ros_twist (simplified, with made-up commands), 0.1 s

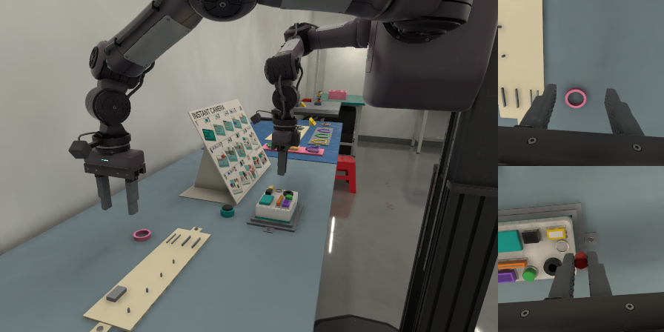R 333 -78 105, 0 -1 -100, 0 -100 1, 14. L 604 288 107, 0 0 -100, 100 0 0, 56. Base. Camera 178 774 391, 27 -91 -31, -95 -30 3

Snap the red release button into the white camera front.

right_twist: {linear: {x: -0.006, y: 0.083, z: -0.050}, angular: {x: 0.00, y: 0.00, z: 0.00}}
right_gripper: {position: 0.000}
left_twist: {linear: {x: 0.000, y: 0.000, z: 0.000}, angular: {x: 0.00, y: 0.00, z: 0.00}}
left_gripper: {position: 0.056}
cmd_vel: {linear: {x: 0.000, y: 0.000}, angular: {z: 0.00}}
